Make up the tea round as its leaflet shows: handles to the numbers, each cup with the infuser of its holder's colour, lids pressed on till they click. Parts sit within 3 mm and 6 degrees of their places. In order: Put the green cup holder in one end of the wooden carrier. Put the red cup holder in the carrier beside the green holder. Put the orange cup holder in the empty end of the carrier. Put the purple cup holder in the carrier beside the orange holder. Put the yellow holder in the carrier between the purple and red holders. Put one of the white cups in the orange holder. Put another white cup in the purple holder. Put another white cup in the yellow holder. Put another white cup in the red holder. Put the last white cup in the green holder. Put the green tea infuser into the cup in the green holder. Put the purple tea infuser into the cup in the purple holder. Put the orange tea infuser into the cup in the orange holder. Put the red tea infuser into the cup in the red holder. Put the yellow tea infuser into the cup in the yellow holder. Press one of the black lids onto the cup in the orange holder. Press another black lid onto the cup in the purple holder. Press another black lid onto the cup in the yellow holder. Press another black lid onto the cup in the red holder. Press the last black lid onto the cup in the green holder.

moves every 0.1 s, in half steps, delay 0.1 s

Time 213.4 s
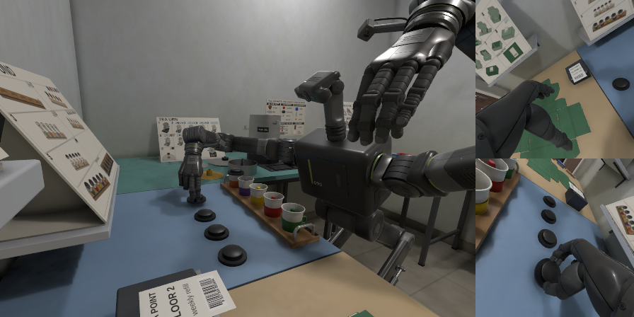C513 R467569431500600498510498400041t515516625i524572625m506572625r490540563l479539557e485539528 L551506328500600500583500556096t515512623i521394624m504394625r487393622l472396602e630507327

R554410522500484500500l501501498e505470507
R579428532500480500500r500500497l500501498e510478518
R596452538500480500500r500500497l500500498e517490531
R607476542500478500500e521494535
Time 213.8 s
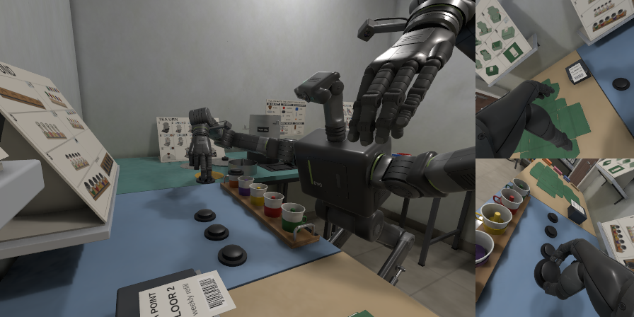C513 R479554436500600498521498402041t515516624i524572626m507571625r490540560l479540554e487534531 L551506328500600500583500556096t515512623i521394624m504394625r487393622l472396602e630507327

R609490543500478500500r500501498l500501498
R607500542501480498500
R600506540501482498500
R581512531501484498500r499501499l500501499
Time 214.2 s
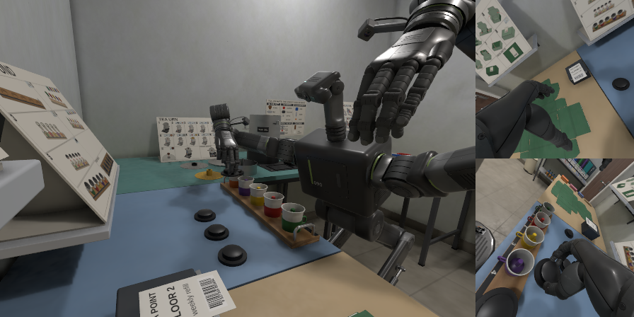C513 R500552445500600498535498406041t515516624i524572626m507571625r490541558l479541552e492534539 L551506328500600500583500556096t515512623i521394624m504394625r487393622l472396602e630507327

R559516523501488498500
R532512512
R513506505499498497500r500501499
hold
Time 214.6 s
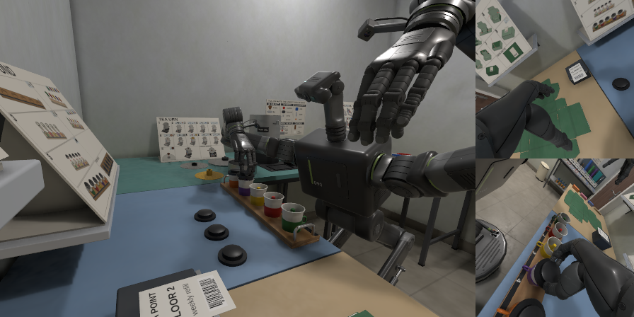C513 R510555449500600498541498409041t515516624i524572626m507571625r490541557l478542552e494535542 L551506328500600500583500556096t515512623i521394624m504394625r487393622l472396602e630507327

hold
hold
R500500496
R500502493501500498500
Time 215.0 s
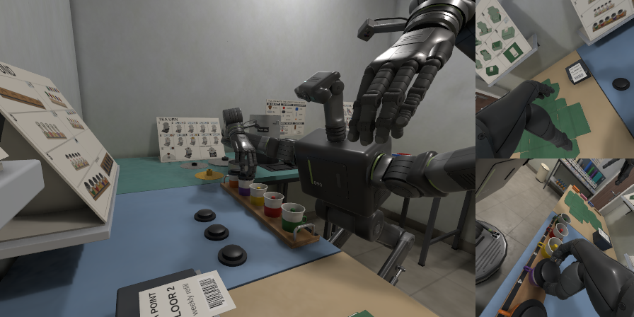C513 R510555448501600498541498409041t515516624i524572626m507571625r490542556l478542551e494536542 L551506328500600500583500556096t515512623i521394624m504394625r487393622l472396602e630507327

R500506493
R501508498
R502514501
R503516502
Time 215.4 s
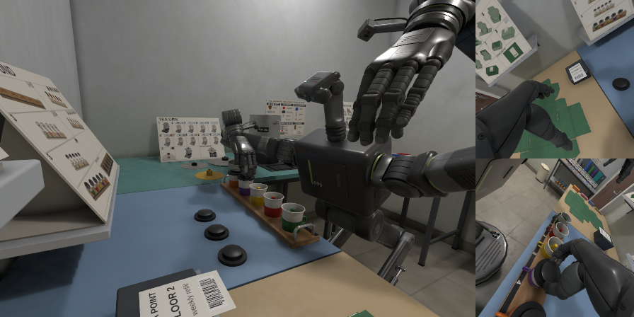C513 R510557448502600498541498409041t515516624i524572626m507571625r490542556l478542551e494536541 L551506328500600500583500556096t515512623i521394624m504394625r487393622l472396602e630507327

R502518501
R502518501
R502518501
hold
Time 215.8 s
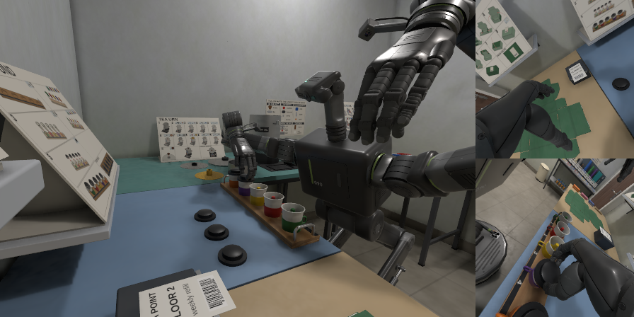C513 R510558447501600498541498409041t515515624i524571625m507570625r490542556l478542551e494536542 L551506328500600500583500556096t515512623i521394624m504394625r487393622l472396602e630507327

R499508502
R501500503
R501498503
hold
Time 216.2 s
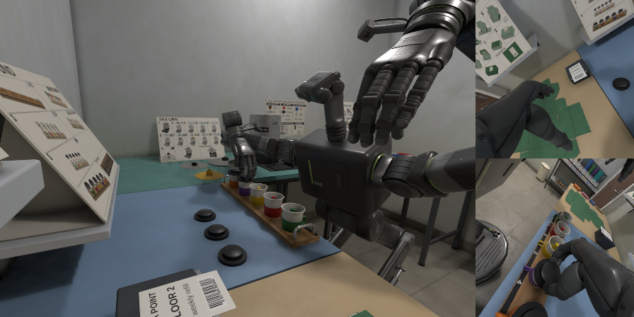C513 R510558447502600499541498409041t515515624i524571625m507571625r490542556l478542551e493537541 L550506327500600500583500556096t515512623i521394624m504394625r487393622l472396602e630508327

hold
hold
hold
R502498501t500507499i500497499m500497499
Rt500501500i500499500m500499500
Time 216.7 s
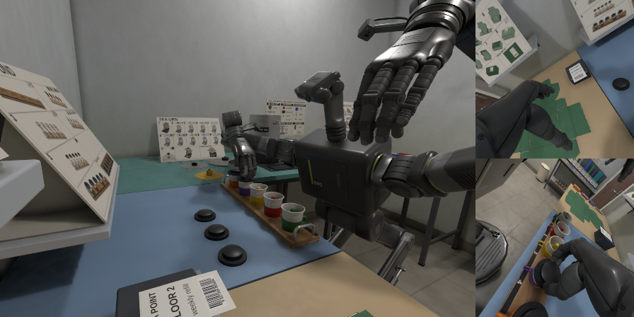C513 R510558447502600499541498409041t515515624i524571625m507571625r490542556l478542551e494537541 L551505328500600500583500556096t515512623i521394624m504394625r487393622l472396602e630507327

R502496501t500499500i500501500m500501500
Rt500498500i500502500m500502500
Rt500498500i500503500m500503500
R500498500t500497500i500503500m500503500
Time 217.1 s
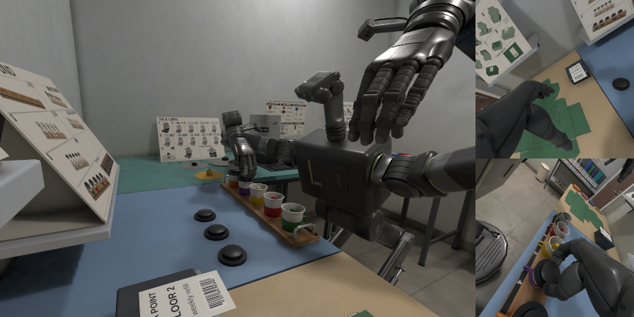C513 R510558448502600498541498409045t515513624i524574625m507573625r490542556l478542551e494536542 L551506328500600500583500556096t515512623i521394624m504394625r487393622l472396602e630507327

R496494495t500493500i500510500m500511500r500499503l500499501
R489490487t500493500i500512500m500512500l501497503
R475490467t500496500r500497505l501498505e478486466
R460492449r500499506
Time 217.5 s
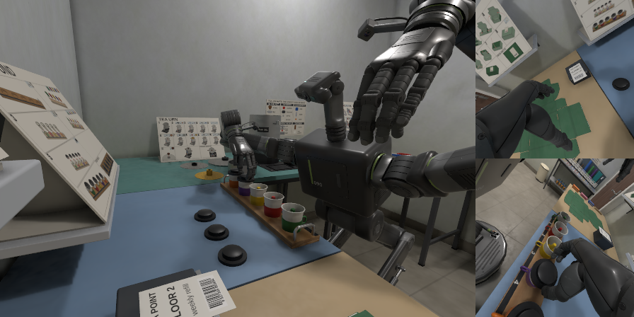C513 R507556444502600498541498409064t515506624i524585626m507585625r490540560l479539554e491535538 L551505328500600500583500556096t515512623i521394624m504394625r487393622l472396602e630507327

R444496433499510502500t500501500
R436498423499524502500r500501503l500500502
R433498417499542502500r500500502
R432498414499554502500r500500502l500500502
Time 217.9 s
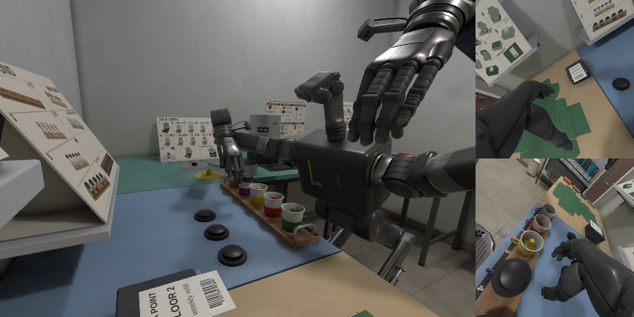C513 R495556429502600498527498404064t515507624i524586626m507586625r490540565l479539557e485533526 L551506328500600500583500556096t515512623i521394624m504394625r487393622l472396602e630507327

R431502416499562502500l500500502e479476437
R432512418499566502500
R440532428499566502500
R453554442499562502500
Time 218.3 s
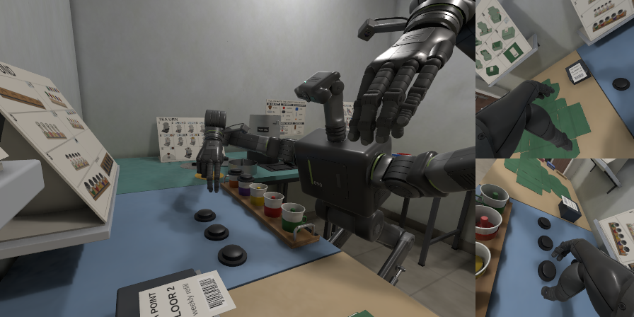C513 R482559413501600499484499401064t515507624i524586626m507586625r490540566l479539559e481530514 L551506328500600500583500556096t515512623i521394624m504394625r487393622l472396602e630507327

R472560465498550503500
R489552484498538503500
R498530496499520502500
R502510501499508502500
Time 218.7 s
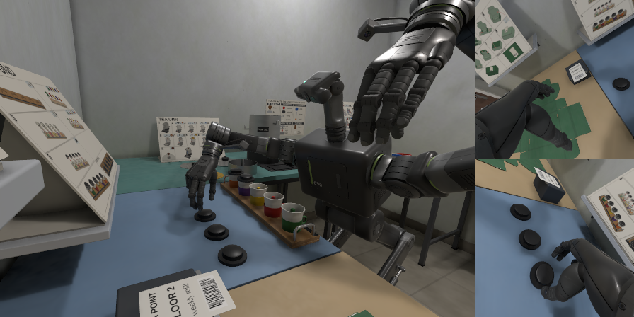C513 R478570408499600498459498409064t515507624i524586626m507586625r490540566l479539559e479532509 L551506328500600500583500556096t515512623i521394624m504394625r487393622l472396602e630507327

R501500503
hold
hold
hold
hold
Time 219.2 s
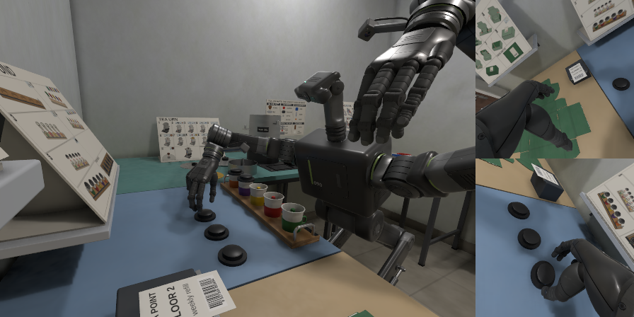C513 R478570408499600498458498409064t515507624i524586626m507586625r490540566l479539559e479532509 L551506328500600500583500556096t515512623i521394624m504394625r487393622l472396602e630507327

R501498503
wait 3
R499514502t500505500i500495500m500495500
R499528502
R501532503t500505500m500495500
R502522501t500505500i500495500m500495500
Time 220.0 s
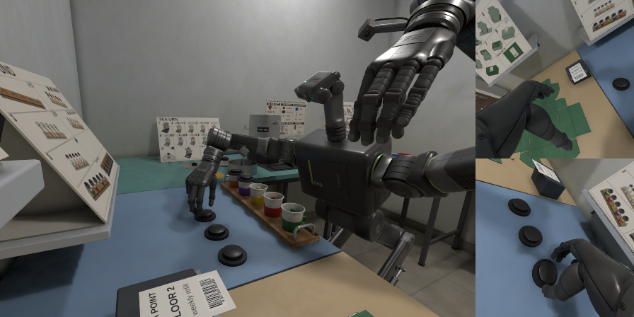C513 R477574408499600498458498409055t515512624i524582626m507581625r490540566l479539559e479534510 L551506328500600500583500556096t515512623i521394624m504394625r487393622l472396602e630507327

R502512501500502500500t500504500i500495500m500495500
R502504501t500504500i500495500m500495500
Rt500504500i500495500m500495500
Rt500504500i500495500m500495500
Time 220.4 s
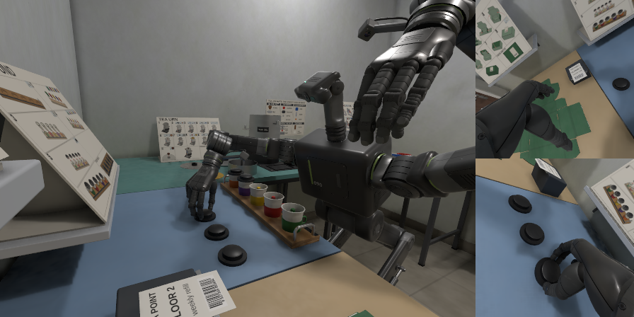C513 R477576408499600498457498410045t515516624i524576626m507575625r490540566l479539559e479535510 L551506328500600500583500556096t515512623i521394624m504394625r487393622l472396602e630507327

Rt500504500i500494500m500495500
Rt500501500i500499500m500499500
Rt500506499i499498499m500498499r500500499
R502496501t501511499i499497499m500497499r500500497l500500497
R502484501t501513498i499495499m500495498l501500497e501488498
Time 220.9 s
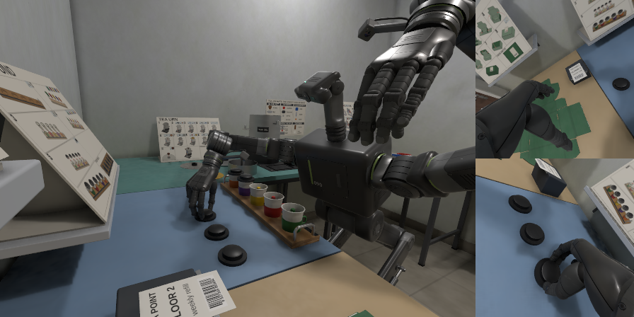C513 R477576408499600498457498410043t515516624i524574625m507574625r490540566l479539559e479535509 L551506328500600500583500556096t515512623i521394624m504394625r487393622l472396602e630507327

R502468501498498499500r500500497e502482497
R505446503498490499500t501512498i499493499m499493498r500500497l501501498e503476502
R513430510500480500500r500500497l501501498
R531410518500468500500r500500497l500500498
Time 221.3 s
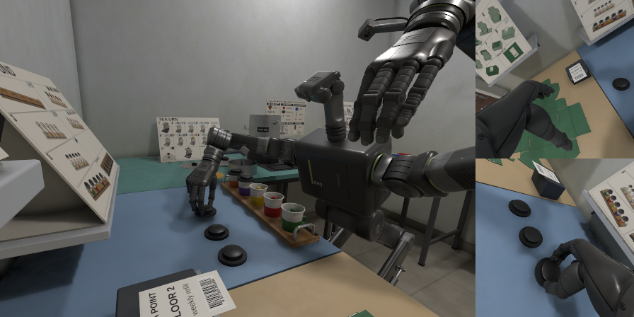C513 R478569408500600498461498408041t515518624i524574625m506573625r490540562l479540556e480531510 L551506328500600500583500556096t515512623i521394624m504394625r487393622l472396602e630507327

R552412526500458500500m500494499r500500497l500500498
R577428536500452500500
R594450546500448500500t500512498r500501497l500501498
R602476551501446498500e507502527
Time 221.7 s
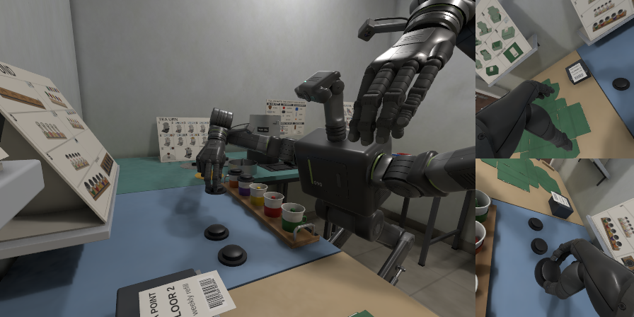C513 R490553414499600498489498401041t515518624i523574625m506573625r490540559l479540553e481527514 L551506328500600500583500556096t515512623i521394624m504394625r487393622l472396602e630507327

R604492552501446498500e508502526
R603500549501448498500r499501499l500501499
R597504548501452498500
R579512539501462498500
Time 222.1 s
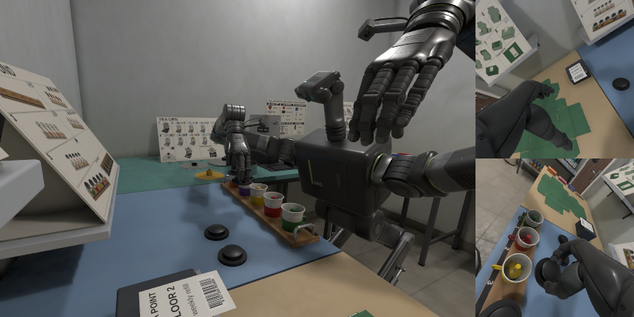C513 R510552424500600498526498403041t515518624i523574625m506573625r490541557l478541552e483528519 L551505328500600500583500556096t515512623i521394624m504394625r487393622l472396602e630507327

R557518529501472498500r500502499
R530514515501484498500
hold
R503500502
